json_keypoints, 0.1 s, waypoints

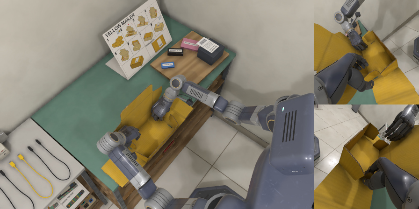R 567 -126 798, 10 1 -99, 4 100 1, 0, tips 13 38 124, 20 50 125, 5 52 124, -13 52 121, -26 53 109. L 562 103 888, 9 0 -100, -3 100 0, 50, tips 15 -14 124, 21 -79 125, 4 -79 125, -13 -80 122, -28 -82 109. Base. Camera 148 424 2039, 33 -41 -85, -78 -63 0
{"right": {"points": [554.8, -127.0, 917.0, 566.4, -136.0, 797.5, 567.1, -116.0, 797.8], "thumb": [12.7, 37.6, 123.9], "index": [20.0, 49.7, 125.4], "middle": [4.5, 51.8, 124.0], "ring": [-12.6, 52.1, 121.1], "little": [-26.0, 53.0, 108.7]}, "left": {"points": [550.8, 102.8, 1007.8, 560.6, 138.2, 888.3, 562.6, 67.9, 888.3], "thumb": [14.8, -14.0, 124.0], "index": [20.9, -79.4, 125.2], "middle": [4.3, -79.2, 125.3], "ring": [-12.5, -79.8, 121.8], "little": [-27.6, -81.9, 109.2]}, "base": [0.0, 0.0, 0.000]}

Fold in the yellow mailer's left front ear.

{"right": {"points": [555.3, -127.4, 906.1, 565.0, -137.0, 786.5, 565.8, -117.1, 786.6], "thumb": [16.2, 52.1, 119.0], "index": [19.7, 41.8, 122.6], "middle": [4.2, 50.3, 123.5], "ring": [-12.1, 50.1, 120.6], "little": [-27.4, 52.2, 108.5]}, "left": {"points": [551.8, 103.4, 1006.6, 561.6, 138.1, 886.9, 563.6, 67.9, 887.4], "thumb": [15.0, -14.2, 123.8], "index": [20.8, -79.2, 125.2], "middle": [4.3, -79.4, 125.3], "ring": [-12.5, -79.5, 121.9], "little": [-27.6, -81.5, 109.1]}, "base": [0.2, -0.1, 0.000]}
